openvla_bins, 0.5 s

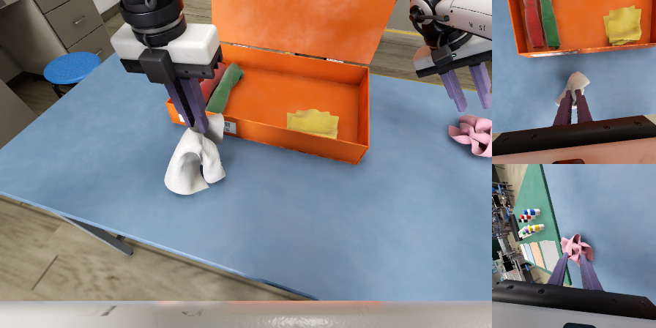R 514 -137 517, 68 61 41, -50 -3 87, 29. L -89 -75 421, 9 53 84, 97 15 -19, 11. Base. Head 0 55. Camera 460, 0 -57 -82

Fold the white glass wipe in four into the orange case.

148 137 141 91 116 90 59 149 106 121 129 131 129 11 128 128 128 128 128
